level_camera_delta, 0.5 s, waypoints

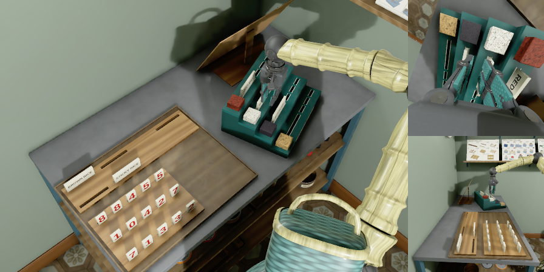R 238 1160 1063, 0 100 0, -87 0 49, 22. Base. Camera 1337, 0 80 60, 100 0 0

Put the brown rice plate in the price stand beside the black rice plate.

R319480429500510500500 B500500500
